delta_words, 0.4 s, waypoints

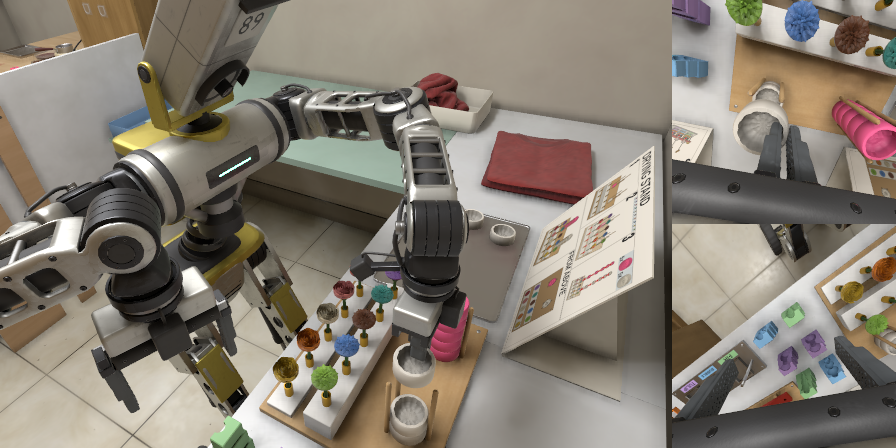R -199 442 313, 0 100 0, 80 0 60, 110. L 97 508 388, 0 100 0, 49 0 87, 8. Base. Camera 1489, -2 60 80, 100 4 0

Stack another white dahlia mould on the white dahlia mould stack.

R right 0 L near 6 tipaway 0 close 3 B500500500
